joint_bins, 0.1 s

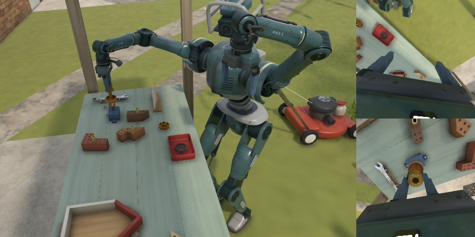R joints 115 58 -107 76 -78 98 -121, 505 -414 198, 0 0 -100, 67 75 0, 38. L joints -8 140 37 86 141 -109 26, 356 310 434, 0 0 -100, 0 100 0, 110. Torso joints 374. Base. Camera 1053 874 919, -50 -65 -57, -77 63 -4

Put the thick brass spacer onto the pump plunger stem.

125 129 128 129 127 124 129 76 128 128 128 128 128 128 128 255 128 128 128 128
